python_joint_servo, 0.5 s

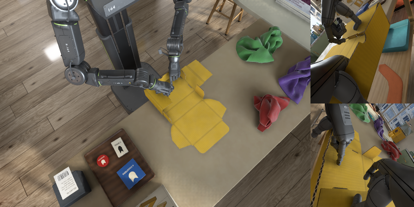R joints 18 27 -50 101 33 -53 -11, 434 -34 59, 10 -3 -99, 52 85 3, 21, tips 15 16 90, 13 64 92, 5 37 62, -8 34 56, -18 33 50. L joints 3 33 -50 106 12 -44 18, 368 71 8, 4 -3 -100, -78 62 -5, 62, tips 12 11 103, 13 -90 103, 6 -36 62, -9 -34 56, -18 -33 50. Torso joints 831. Base. Camera 773 -297 944, -33 19 -92, 61 79 -6
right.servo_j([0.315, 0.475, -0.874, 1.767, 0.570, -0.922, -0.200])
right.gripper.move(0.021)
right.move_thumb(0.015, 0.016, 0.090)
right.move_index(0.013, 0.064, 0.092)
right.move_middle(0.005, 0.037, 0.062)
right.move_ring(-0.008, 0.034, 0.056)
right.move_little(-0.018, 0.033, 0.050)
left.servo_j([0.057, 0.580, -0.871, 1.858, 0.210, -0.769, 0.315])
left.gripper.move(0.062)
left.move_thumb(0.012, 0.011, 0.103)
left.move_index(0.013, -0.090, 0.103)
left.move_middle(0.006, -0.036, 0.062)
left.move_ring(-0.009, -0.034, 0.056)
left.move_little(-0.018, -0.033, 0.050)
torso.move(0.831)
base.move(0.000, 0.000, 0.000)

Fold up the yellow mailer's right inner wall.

right.servo_j([0.424, 0.534, -0.801, 1.990, 0.716, -1.167, -0.120])
right.gripper.move(0.064)
right.move_thumb(0.012, -0.014, 0.101)
right.move_index(0.013, 0.089, 0.104)
right.move_middle(0.005, 0.037, 0.063)
right.move_ring(-0.009, 0.034, 0.055)
right.move_little(-0.017, 0.033, 0.050)
left.servo_j([0.074, 0.571, -0.886, 1.834, 0.230, -0.801, 0.304])
left.gripper.move(0.046)
left.move_index(0.016, -0.075, 0.107)
left.move_little(-0.018, -0.032, 0.049)
